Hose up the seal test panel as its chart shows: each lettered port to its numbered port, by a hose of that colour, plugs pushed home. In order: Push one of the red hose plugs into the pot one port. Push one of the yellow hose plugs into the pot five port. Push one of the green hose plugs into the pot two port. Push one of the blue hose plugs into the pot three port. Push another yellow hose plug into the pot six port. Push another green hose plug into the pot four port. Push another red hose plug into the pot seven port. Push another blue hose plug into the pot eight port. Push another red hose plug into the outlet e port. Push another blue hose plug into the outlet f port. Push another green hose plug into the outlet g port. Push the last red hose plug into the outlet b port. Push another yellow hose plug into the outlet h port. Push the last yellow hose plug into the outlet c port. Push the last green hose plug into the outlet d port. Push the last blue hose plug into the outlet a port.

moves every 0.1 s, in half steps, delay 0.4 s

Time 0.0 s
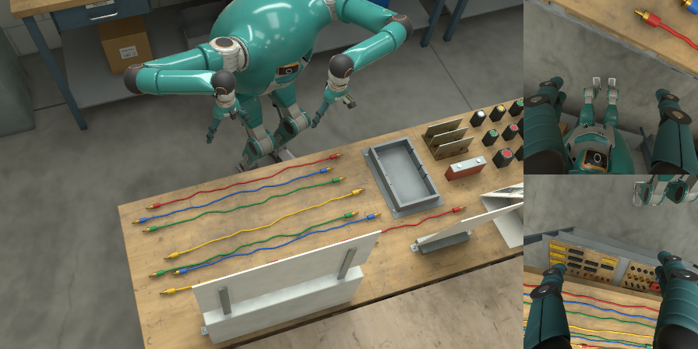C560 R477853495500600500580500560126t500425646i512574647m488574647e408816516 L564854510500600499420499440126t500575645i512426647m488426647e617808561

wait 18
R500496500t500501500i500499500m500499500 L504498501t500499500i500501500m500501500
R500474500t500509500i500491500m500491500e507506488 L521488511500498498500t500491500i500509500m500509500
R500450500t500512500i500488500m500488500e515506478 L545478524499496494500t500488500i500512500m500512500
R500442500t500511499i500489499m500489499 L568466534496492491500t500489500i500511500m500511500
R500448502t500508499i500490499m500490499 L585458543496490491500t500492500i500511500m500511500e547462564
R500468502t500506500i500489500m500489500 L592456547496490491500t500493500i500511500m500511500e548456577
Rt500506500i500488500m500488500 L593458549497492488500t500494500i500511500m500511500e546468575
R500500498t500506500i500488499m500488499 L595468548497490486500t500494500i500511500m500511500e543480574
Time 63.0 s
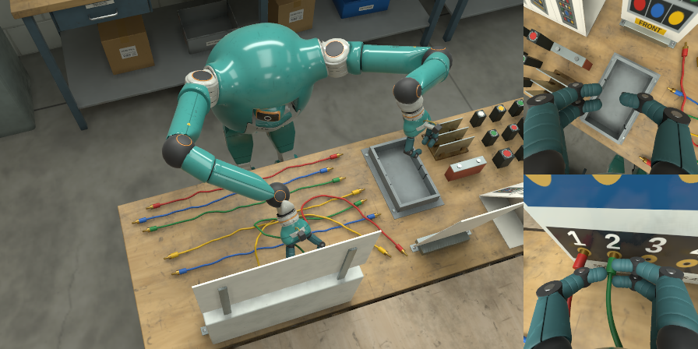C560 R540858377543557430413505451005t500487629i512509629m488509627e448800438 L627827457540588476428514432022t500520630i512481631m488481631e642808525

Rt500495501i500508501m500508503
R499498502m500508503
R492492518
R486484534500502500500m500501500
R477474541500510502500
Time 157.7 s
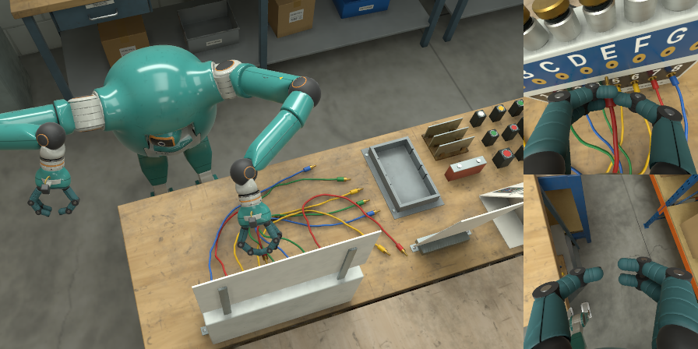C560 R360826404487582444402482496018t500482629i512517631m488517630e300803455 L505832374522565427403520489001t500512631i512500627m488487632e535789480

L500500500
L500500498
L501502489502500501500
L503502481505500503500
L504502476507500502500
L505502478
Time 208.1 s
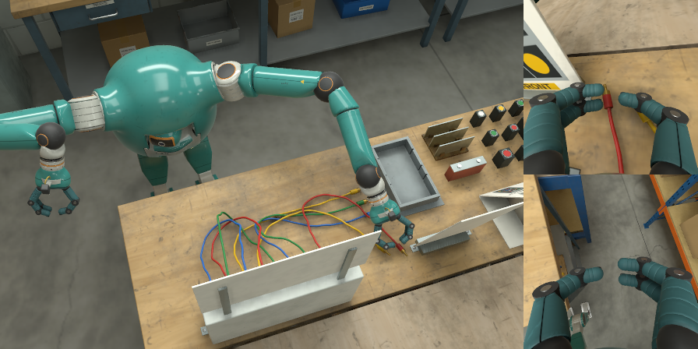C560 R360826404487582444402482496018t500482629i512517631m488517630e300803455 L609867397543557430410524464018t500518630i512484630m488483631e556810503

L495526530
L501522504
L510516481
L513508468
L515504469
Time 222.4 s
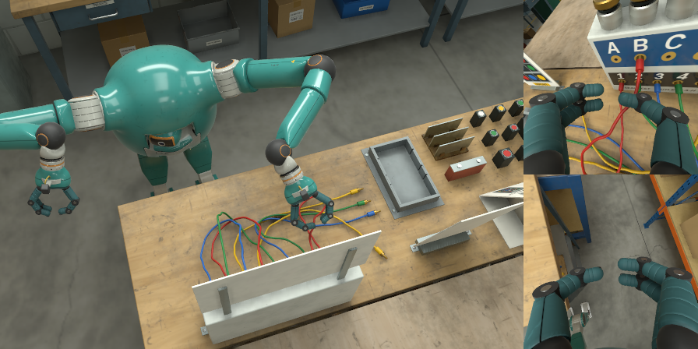C560 R360826404487582444402482496018t500482629i512517631m488517630e300803455 L545828396551559437414529457018t500518630i512483630m488483631e547789500

L524524531500462500500
L525524533500462498500
L525524533500462498500
L527526532500462500500
L526526531500462500500e490504478
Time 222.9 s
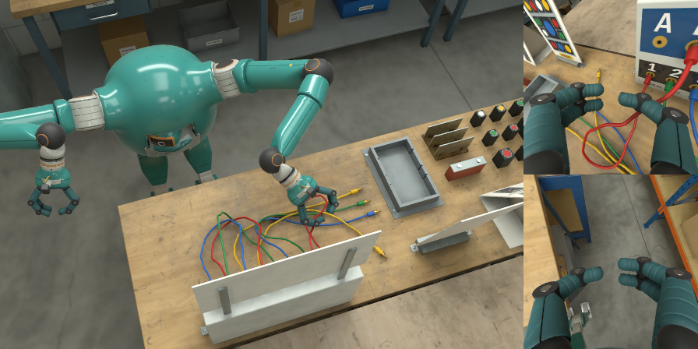C560 R360826404487582444402482496018t500482629i512517631m488517630e300802455 L552834406570558458434528430018t500518630i512483630m488483631e545789496

L524526531498462500500e490504478
L527528534498462499500
L531534542500462498500
L537540548500462500500
L542546553498462500500
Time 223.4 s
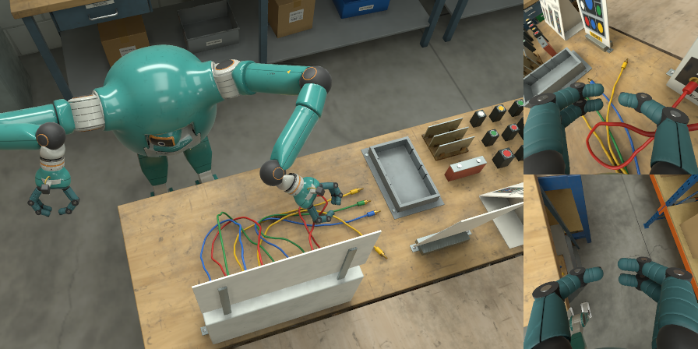C560 R360826404487582444402482496018t500482629i512517631m488517630e300803455 L559841415580558484463527411018t500518630i512483630m488483631e543790490

L546550559498462500500
L544552561500462500500
L543552557500464498500
L543550555498464499500
L537544548498468500500
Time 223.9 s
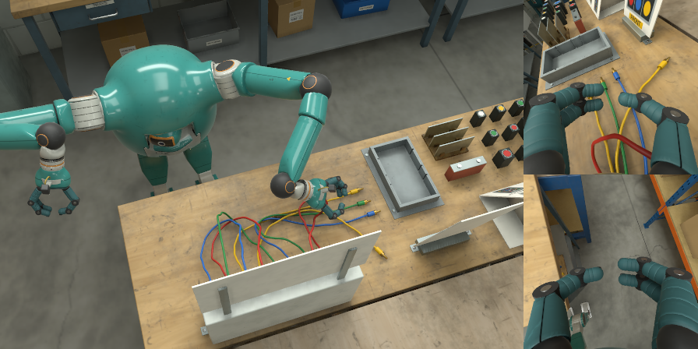C560 R360826404487582444402482496018t500482629i512517631m488517630e300802455 L568851427581557512496526403018t500518630i512483630m488483631e544795488

L528532536500476500500
L516520523500486500500
hold
hold
hold
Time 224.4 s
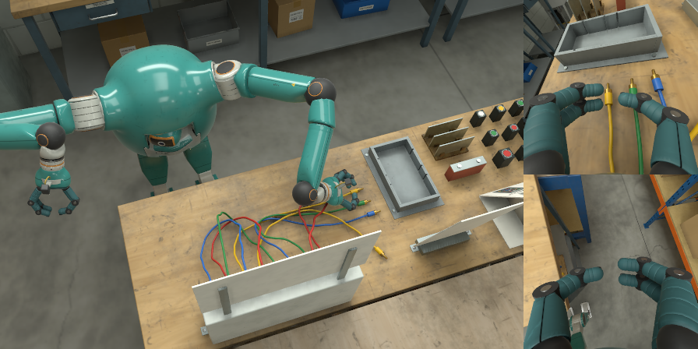C560 R360826404487582444402482496018t500482629i512517631m488517630e300802455 L580864443573557537528524407018t500518630i512483630m488483631e548802490

hold
L498504499498506499500t500502500i500498500m500498499e499492504
L496508499495514497500
L492512500493520496500i500498500
L491514498491522496500m500499500
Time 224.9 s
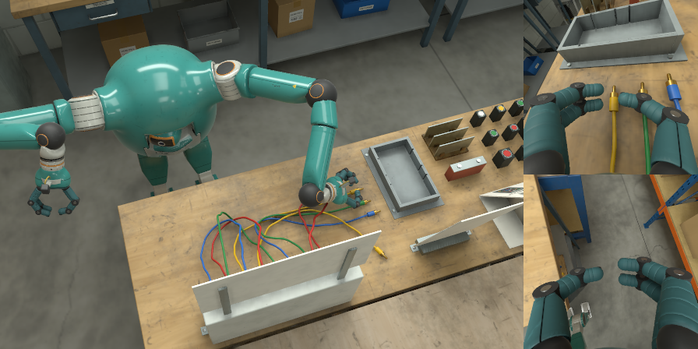C560 R360826404487582444402482496018t500482629i512517631m488517630e300802455 L582867446571557542534524409018t500518630i512483630m488483631e549804490

L493518498493518498500
L496522499496512499500
L505522503
L512520505
L509512504
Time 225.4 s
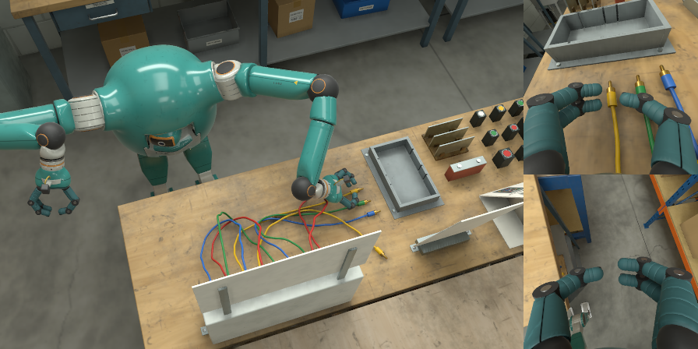C560 R360826404487582444402482496018t500482629i512517631m488517630e300803455 L580869445577557527521518404022t500520629i512481630m488481630e550803494

hold
L505506503
hold
hold
hold
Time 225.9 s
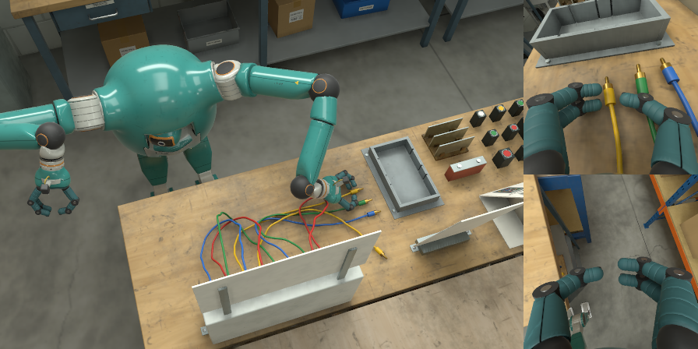C560 R360826404487582444402482496018t500482629i512517631m488517630e300803455 L581873446579557523517516403022t500520629i512481630m488481630e551804495

hold
L504504501t500494500i500505500m500505500
L504502501
Li500505500
L502502501t500497500i500505500m500505500
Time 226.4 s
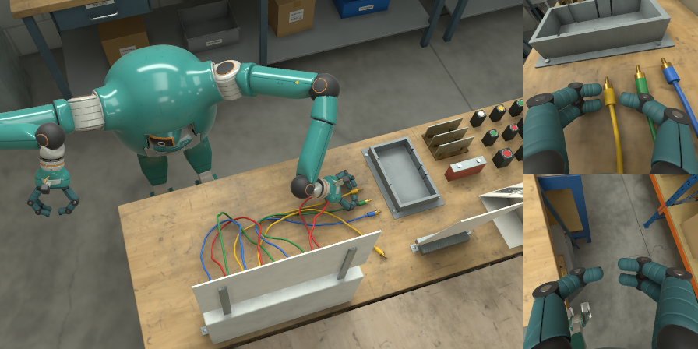C560 R360826404487582444402482496018t500482629i512517631m488517630e300803455 L581873446579557523517516403022t500520629i512481630m488481630e552804496

Lt500497500i500505500m500505500
Lt500497500i500505500m500505500
Lt500501500i500505500m500499500
Li500505500m500499500
Li500505500
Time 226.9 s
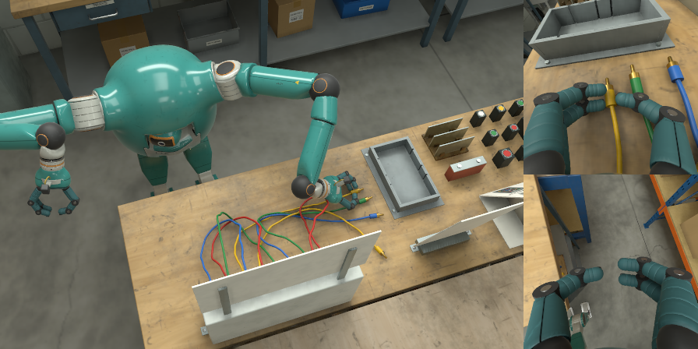C560 R360826404487582444402482496018t500482629i512517631m488517630e300803455 L582873446579557523517516403010t500515629i512488631m488487630e552804496

Li500505500
Li500505500
Lt500498500i500500499m500501500
Lt500491496i500504497m500507497
L500502500t500495500i500502500m500505500
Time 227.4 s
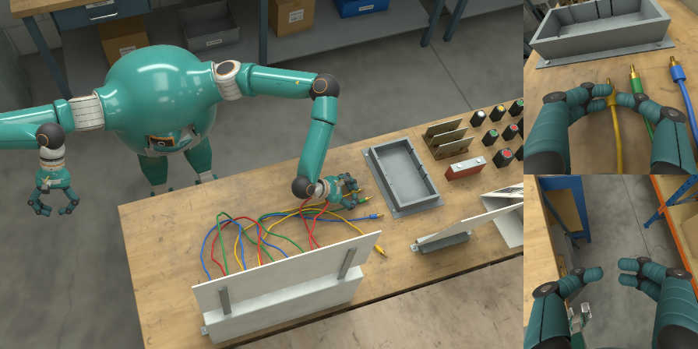C560 R360826404487582444402482496018t500482629i512517631m488517630e300803455 L582873446579557524517516403007t500515629i512495631m488487631e552804496

Lt500497499i500501500m500503499
L500500500t500490494i500506497m500510495
L500498500t500483488i500511492m500515490
L500490502t500481486i500512491m500518489
L496472509i500510494
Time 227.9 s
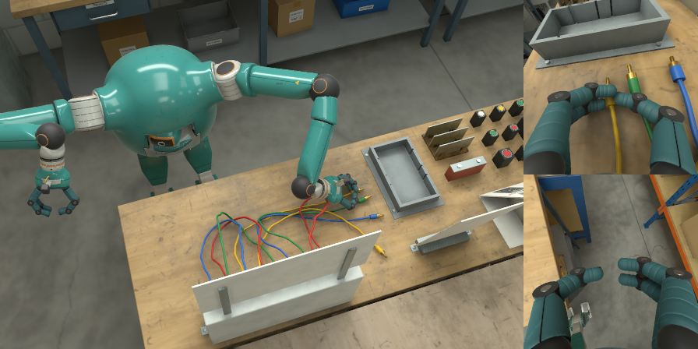C560 R360826404487582444402482496018t500482629i512517631m488517630e300803455 L582873446579557524517517403003t500513630i512499630m488487632e551804495

L489456521502504500500t500482487i500509494
L471460549504510501500m500520488
L453472574509514502500t500482487i500509493
L432478575509516502500
L416478560509514502500e502486532
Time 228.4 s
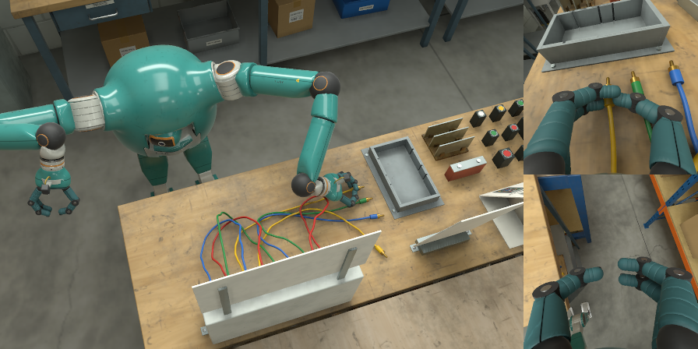C560 R361826404487582444402482496018t500482629i512517631m488517630e300803455 L581869447579557524517517403000t500511629i512504628m488486632e552803497

L404480537507508502500
L395480516504504501500
L393484500e467468426
L391484494502500500500e451456411
L390482489502500500500e435444407
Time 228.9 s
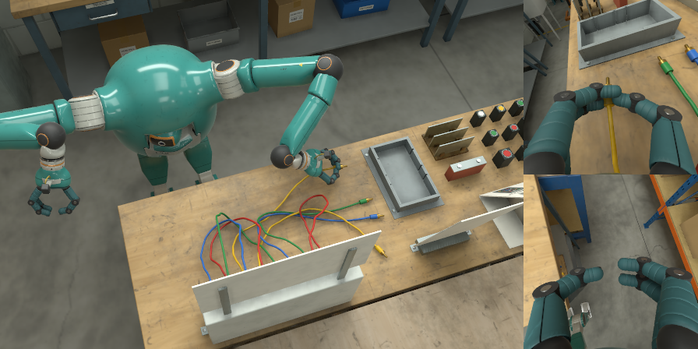C560 R361826405487582444402482496018t500482629i512517631m488517630e300803455 L564861463580557517504523403000t500510629i512505628m488485633e555800511

L392480482502502501500e424444412
L400474472504510501500e415440424
L410468461504518501500e415444441
L423462447504526501500e428456458
L431458439506534500500
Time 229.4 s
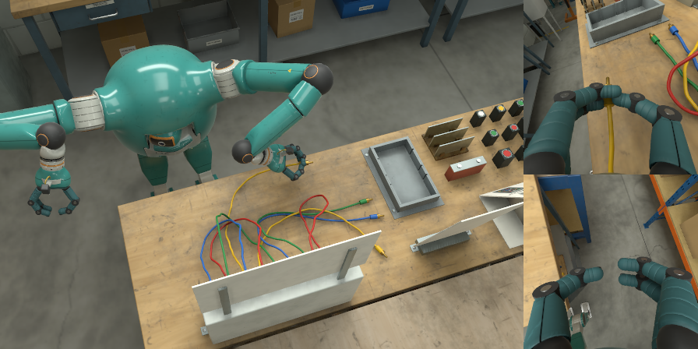C560 R360826404487582444402482496018t500482629i512517631m488517630e300802455 L536857462581557515501524403000t500510629i512505628m488485633e545790494

L436454434506536500500
L440454433506536500500
L441452430506536500500
L441452430506538500500e459478492
L441452430506538499500e462478495
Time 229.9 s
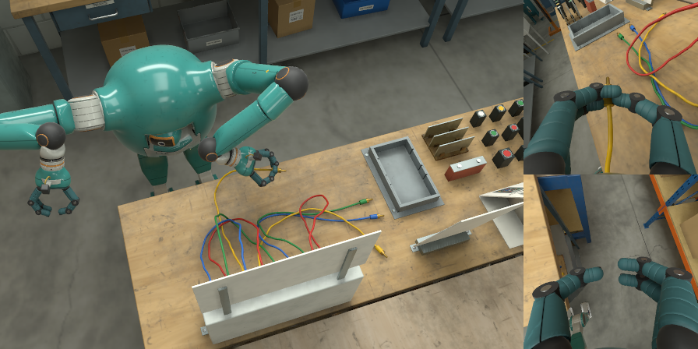C560 R360826404487582444402482496018t500482629i512517631m488517630e300803455 L514847449582557499479529407000t500510629i512505628m488485633e525778479

L439452431506538499500e466484494
L443456430504538501500e471490493
L447460427504538501500e476492494
L452468423506536500500e486506485
L457478420506538499500
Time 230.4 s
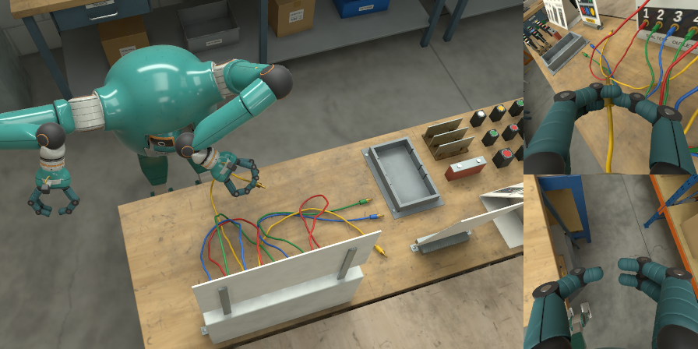C560 R360826404487582444402482496018t500482629i512517631m488517630e300803455 L498834430578557475450535421000t500510629i512505628m488485633e514772476

L464486414504538499500
L467494411504538501500
L473502410506538500500
L477506407506538500500
L480510404504538501500
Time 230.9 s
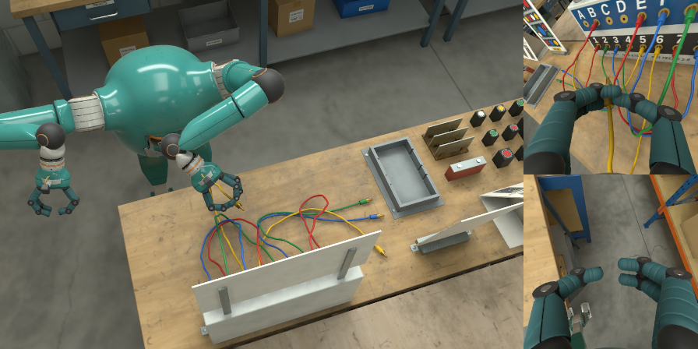C560 R360826404487582444402482496018t500482629i512517631m488517630e300803455 L484825408566559453427539444000t500510629i512505628m488485633e508772472

L480512406504538501500
L479512417504536499500e495524479
L479514425504530499500e488522478
L478522436502518501500
L476528446
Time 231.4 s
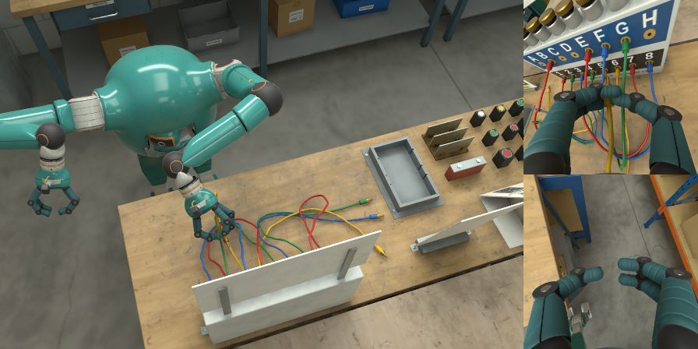C560 R360826404487582444402482496018t500482629i512517631m488517630e300803455 L477826383548562438413541474000t500510629i512505628m488485633e507778466

L477530456
L479526466
L487516481
hold
hold
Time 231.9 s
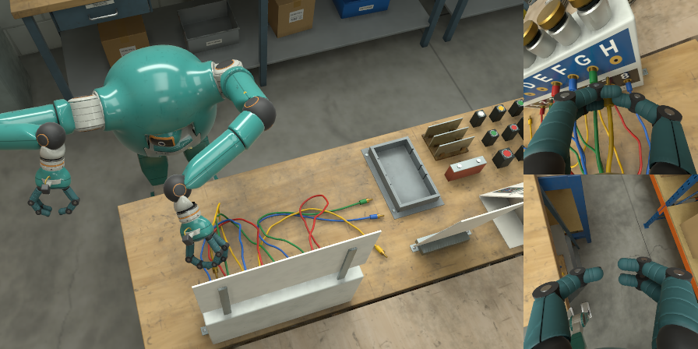C560 R360826404487582444402482496018t500482629i512517631m488517630e300803455 L471831365536564432409542491000t500510629i512505628m488485633e502785459

L502500500498500500500
L503498489493496498500
L505498478491490496500
L503498479493492498500
L502500483496496499500
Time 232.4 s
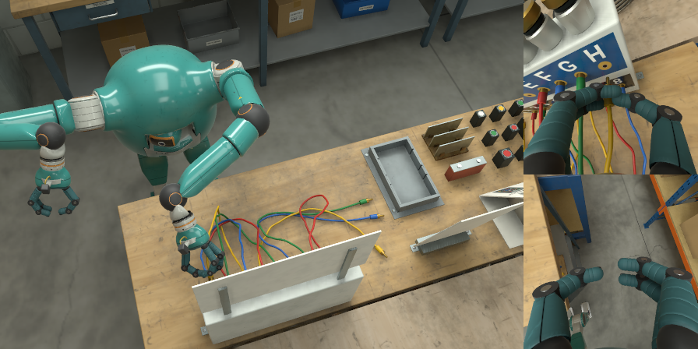C560 R360826404487582444402482496018t500482629i512517631m488517630e300803455 L469834362536563432409541491000t500510629i512505628m488485633e498789456

L504498484
L504498484
L503500489
hold
hold
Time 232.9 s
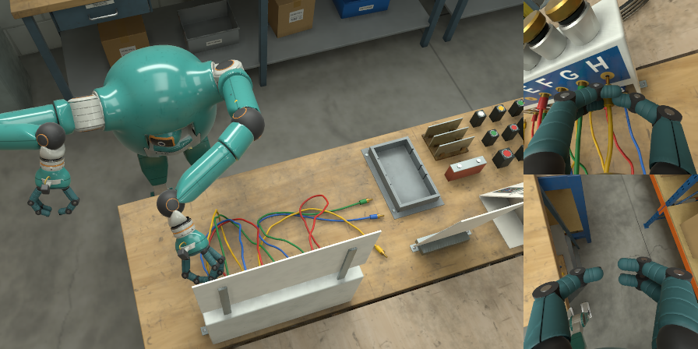C560 R360826404487582444402482496018t500482629i512517631m488517630e300803455 L470834357541559430411542484000t500510629i512505628m488485633e495790454

hold
hold
L504500491
L505500488
L507502486
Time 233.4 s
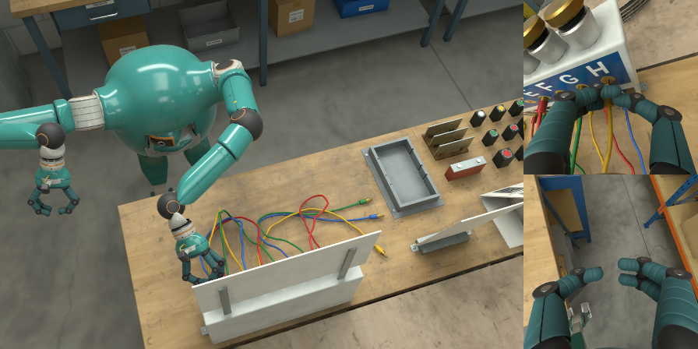C560 R360826405487582444402482496018t500482629i512517631m488517630e300803455 L470834356541559430411542484000t500510629i512505628m488485633e494791453

L507502488
L508500490
L508500490
hold
hold
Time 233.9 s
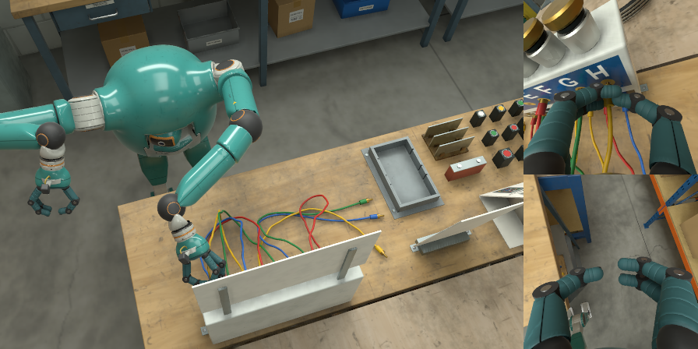C560 R360826405487582444402482496018t500482629i512517631m488517630e300803455 L471834355541559430411542484000t500510629i512505628m488485633e493792453

hold
hold
L503502495t500491494i500504496m500511495
L501502498t500501500i500501500m500501500
Lt500502500i500498500m500499500
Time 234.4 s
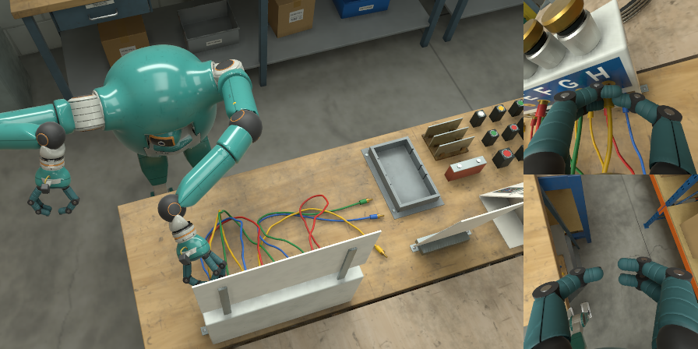C560 R360826405487582444402482496018t500482629i512517631m488517630e300803455 L471834354541559430411542484000t500510629i512505628m488485632e493792453

L500502500t500503500i500497500m500497500
L498504509501506496500t500503500i500496500m500495501
L496506517504514491500t500507500i500487501m500492500
L497504519506518490500t500505500i500483502m500495499
L496504516506516492500t500503500i500485502m500499499
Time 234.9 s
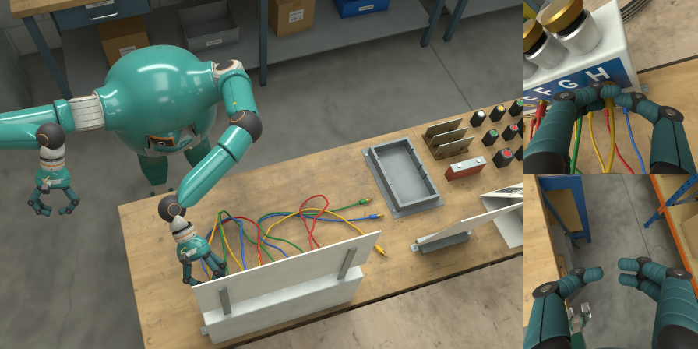C560 R360826404487582444402482496018t500482629i512517631m488517630e300803455 L471834354541559430411542484001t500512629i512504628m488485632e493792453

L498504509i500490502m500504499
Li500495501
hold
L500500500500500500500
Lt500495500i500504500m500505500
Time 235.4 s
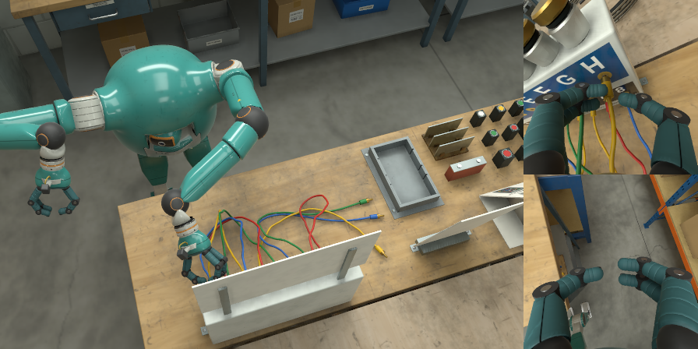C560 R361826404487582444402482496018t500482629i512517631m488517630e300803455 L470835358536559428413549496018t500518629i512487630m488479632e498790455

L500498500i500505500m500506500
Lt500495500i500505500
L500498500t500496500i500499500m500504500
Lt500500499i500501499m500502499
Lt500495496i500507497m500506497
Lt500490493i500512494m500510494
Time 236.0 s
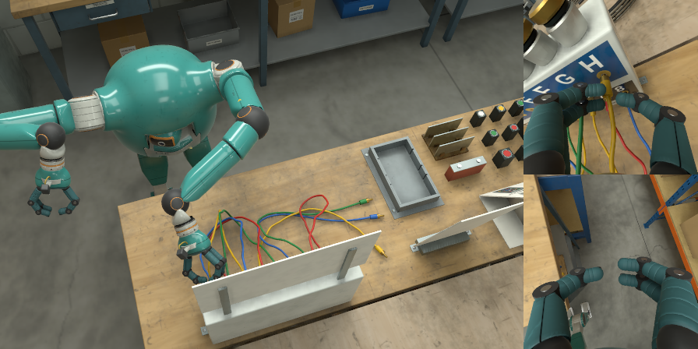C560 R360826404487582444402482496018t500482629i512517631m488517630e300803455 L470835358536559428413549496010t500514629i512487631m488487631e498790455

Lt500499500i500501500m500502499
Lt500498500i500501500m500504499
Lt500499501i500498502
L500498500t500499501m500503499
Lt500500501m500502499
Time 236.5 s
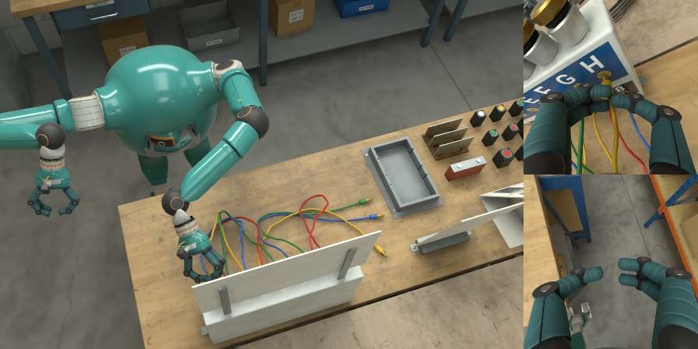C560 R360826404487582444402482496018t500482629i512517631m488517630e300803455 L470835358536559428413549496000t500508626i512495627m488492629e498790455

Li500499501m500502499
L502500493t500501502m500502500
L505500486
L508500483i500499501m500501500
L514500480t500501502
L517502477t500502502
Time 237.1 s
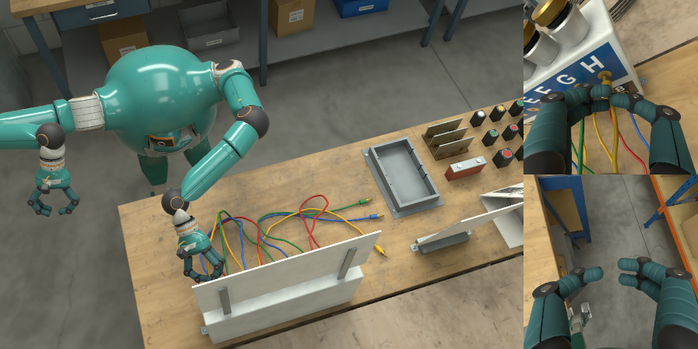C560 R360826404487582444402482496018t500482629i512517631m488517630e300803455 L470835358536559428413549496000t500508627i512493629m488492630e498790455

L518502475m500500501
L517502471i500499500
L517504469t500499503i500500499m500500502
Lt500497502i500502499m500501501
hold
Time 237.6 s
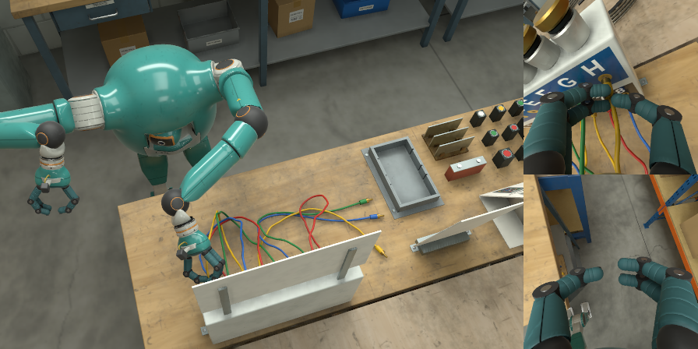C560 R360826405487582443402482496018t500482629i512517631m488517630e300803455 L470834357536559428413549496000t500509626i512492630m488493629e497791455

hold
L515502471
L515500469
L513500470
hold
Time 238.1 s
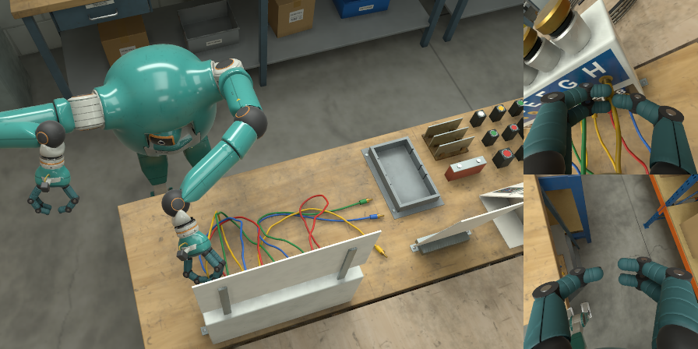C560 R360826405487581443402482496018t500482629i512517631m488517630e300803455 L470834356536559428413549497000t500510625i512493629m488494627e497791454

hold
L514506472t500497502i500501499m500502502
L514508472
L514510472t500496501m500503502
L515512471
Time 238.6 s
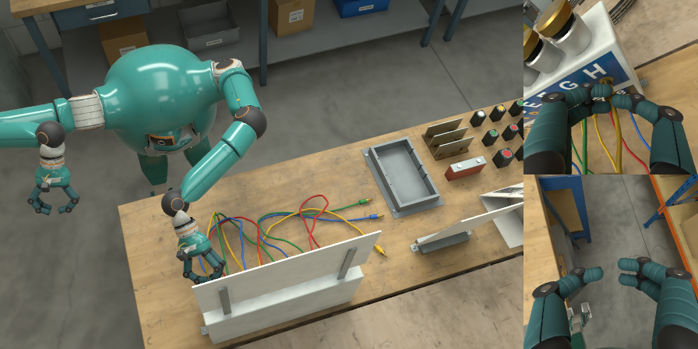C560 R360826405487581443402482496018t500482629i512517631m488517630e300803455 L470833356536559428413549496000t500510625i512494629m488494626e497791454

L515514471
L515510471
L514506472
Lt500496501i500501500
Lm500503502
Lt500497502i500500501m500502502
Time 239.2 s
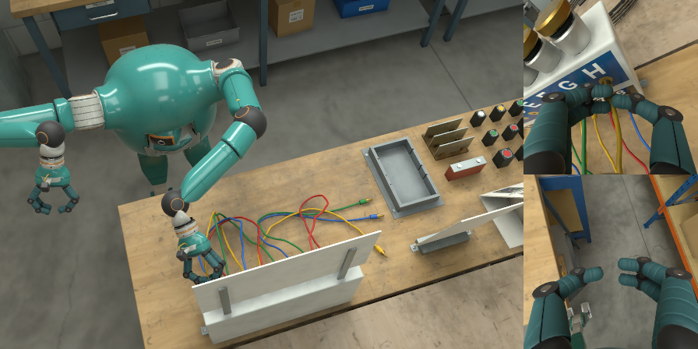C560 R360826405487581443402482496018t500482629i512517631m488517630e300803455 L470834356536559428413549496000t500509625i512494628m488494626e497791454

Lt500498502
L511504479i500499501m500502502
L507504486t500501503i500496501m500499503
L504504493t500506503i500492501m500493503
L503504495t500509504i500490501m500490503
L501502496500500500500t500509504i500492501m500489503
L500502498t500506502m500489504
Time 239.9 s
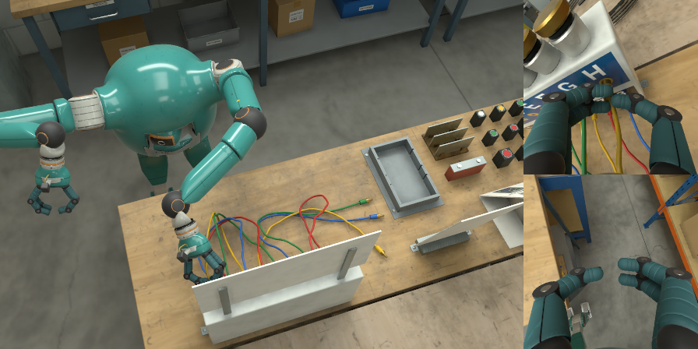C560 R360826405487581443402482496018t500482629i512517631m488517630e300803455 L470834355536559428413549496000t500509626i512495629m488494627e497791454

L500500500t500502500m500490504
L498496515m500491504
L493488531m500496502
L487470540m500502500
L487458538
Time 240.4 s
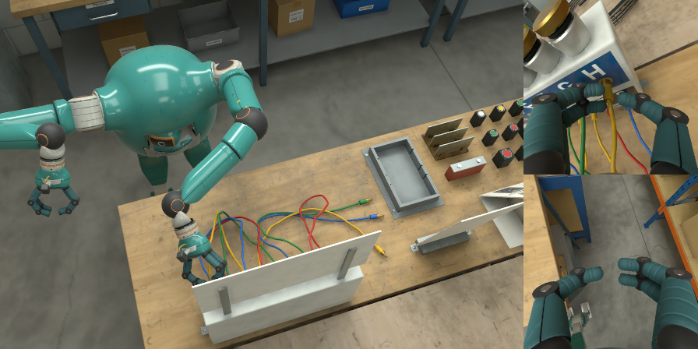C560 R360826404487582444402482496018t500482629i512517631m488517630e300803455 L470834355536559427413549496015t500518630i512484631m488487628e497791454

L495470520m500503499e500476515
L503492497m500502499
L506514482
L507526478
L505520486
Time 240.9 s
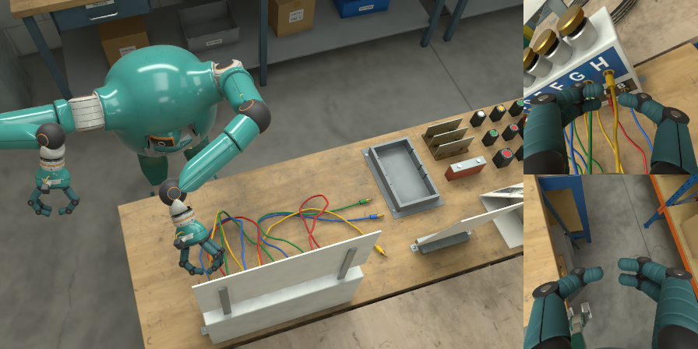C560 R360826404487582444402482496018t500482629i512517631m488517630e300803455 L468828363536558427413549496019t500518629i512484631m488481631e499786458

L501508496
hold
hold
L495492520
L494482541
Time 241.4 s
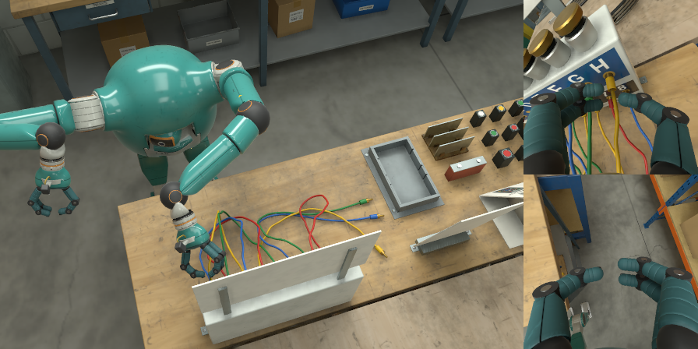C560 R360826404487582444402482496018t500482629i512517631m488517630e300803455 L469831360536559428413549496018t500518629i512484631m488483631e498787457

L502464555499496502500
L518456562497490505500
L550464560497488505500
L581480550497488505500
L603496540497488505500e579492550
L607504533497490505500e577500551
